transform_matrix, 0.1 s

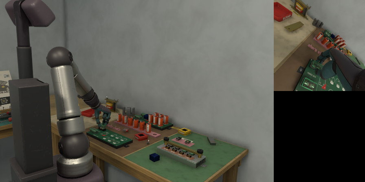R 392 352 52, 0 0 -100, 99 14 0, 17, tips 14 30 124, 24 62 125, 7 63 125, -10 42 56, -22 42 51. Base. Camera -333 -884 574, 60 77 -22, 79 -62 2
matrix: -0.139 0.990 0.001 0.392 0.990 0.139 0.005 0.352 0.005 0.002 -1.000 0.052; gripper: 0.017; thumb: 0.014 0.030 0.124; index: 0.024 0.062 0.125; middle: 0.007 0.063 0.125; ring: -0.010 0.042 0.056; little: -0.022 0.042 0.051
base: 0.000 0.000 0.000

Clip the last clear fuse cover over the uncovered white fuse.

matrix: -0.138 0.990 0.001 0.392 0.990 0.138 0.004 0.353 0.004 0.002 -1.000 0.046; gripper: 0.002; thumb: 0.017 0.056 0.114; index: 0.022 0.048 0.121; middle: 0.006 0.051 0.120; little: -0.021 0.042 0.051
